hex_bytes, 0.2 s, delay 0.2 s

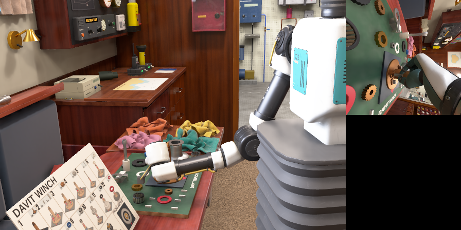R -58 606 1297, 47 72 51, -67 -9 74, 0, tips 16 37 124, 18 55 126, 6 45 62, -10 42 56, -22 41 51. Base. Camera 677, -1 28 96, 100 4 0

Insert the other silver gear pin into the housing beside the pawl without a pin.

800800800800800800FFA800800800800800800800800800800800800800800800800800800
